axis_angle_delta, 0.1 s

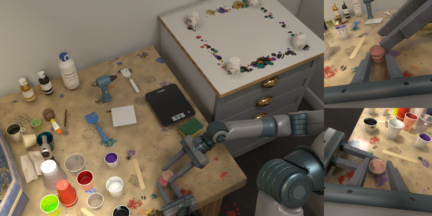R 442 386 63, -1 81 -58, 100 2 1, 46. L 434 410 15, 96 0 -29, 0 -100 0, 35. Camera -186 712 1391, 56 -27 -79, -45 -89 -1

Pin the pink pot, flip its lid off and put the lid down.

right position: 0.2 -2.7 -0.4; rotation: -0.95 -0.08 0.31 9.8; gripper: 4.2
left position: -0.1 0.5 1.4; rotation: -0.07 0.83 0.55 0.9; gripper: 3.1
